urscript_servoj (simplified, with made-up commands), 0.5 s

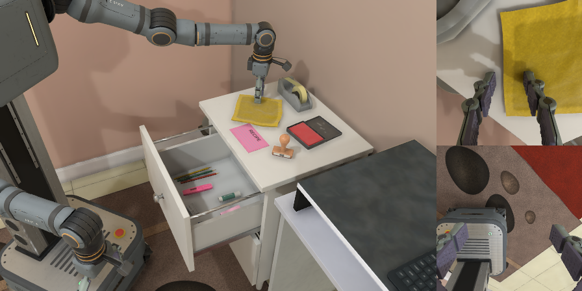R joints 0 0 97 0 -96 0, 422 -217 184, 0 0 -100, 0 -100 0, 106. L joints 46 37 34 25 -87 -20, 536 564 289, 0 0 -100, 17 -99 0, 40. Torso joints 631. Camera 870 -521 1048, -31 68 -67, 91 41 0
right: servoj([-0.0087, -0.0007, 1.6866, -0.0018, -1.6775, -0.0002])
right: rq_move(0)
left: servoj([0.8085, 0.6422, 0.5917, 0.4320, -1.5142, -0.3541])
left: rq_move(158)
set_torso([0.631])

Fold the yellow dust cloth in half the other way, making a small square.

right: servoj([-0.0083, -0.0008, 1.6874, -0.0019, -1.6786, -0.0001])
left: servoj([0.7993, 0.6452, 0.6092, 0.4341, -1.5236, -0.3482])
